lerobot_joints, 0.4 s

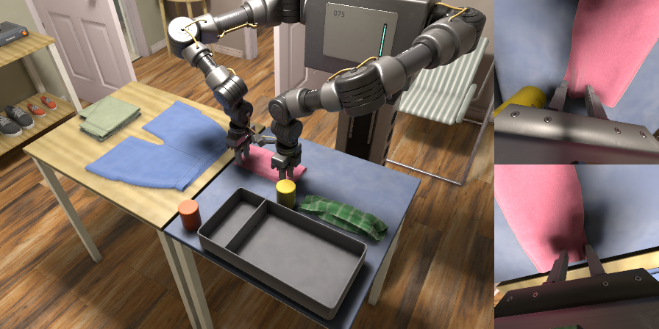R joints 87 37 -121 118 -62 -17 80, 407 -265 23, 0 0 -100, 100 -4 0, 33. L joints 87 -17 -120 84 -61 0 99, 416 -81 22, 0 0 -100, -100 4 0, 33. Torso joints 767. Camera 1206 373 913, -59 -46 -67, -56 82 -7
{"right_j1.pos": 87.1, "right_j2.pos": 37.4, "right_j3.pos": -120.9, "right_j4.pos": 118.4, "right_j5.pos": -61.5, "right_j6.pos": -17.3, "right_j7.pos": 79.7, "right_grip.pos": 30, "left_j1.pos": 87.1, "left_j2.pos": -16.7, "left_j3.pos": -119.5, "left_j4.pos": 83.7, "left_j5.pos": -61.1, "left_j6.pos": 0.1, "left_j7.pos": 99.0, "left_grip.pos": 30, "t1.pos": 767.5}

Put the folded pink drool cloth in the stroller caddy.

{"right_j1.pos": 92.9, "right_j2.pos": 37.8, "right_j3.pos": -121.3, "right_j4.pos": 124.6, "right_j5.pos": -63.8, "right_j6.pos": -14.6, "right_j7.pos": 85.3, "right_grip.pos": 30, "left_j1.pos": 91.5, "left_j2.pos": -15.3, "left_j3.pos": -115.0, "left_j4.pos": 91.1, "left_j5.pos": -63.7, "left_j6.pos": 0.8, "left_j7.pos": 104.1, "left_grip.pos": 30, "t1.pos": 768.9}
